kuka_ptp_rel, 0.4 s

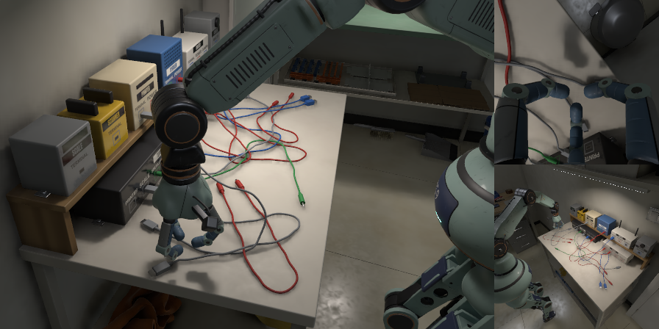R joints -28 56 69 -4 50 12, 547 297 38, 0 0 -100, 95 32 0, 23, tips 0 -19 133, 17 10 133, -17 9 133. Torso joints 307. Base. Camera 324 812 565, 19 -82 -54, -97 -25 4

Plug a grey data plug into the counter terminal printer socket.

PTP_REL {A1 4.41, A2 1.16, A3 -3.28, A4 0.56, A5 1.92, A6 5.45}
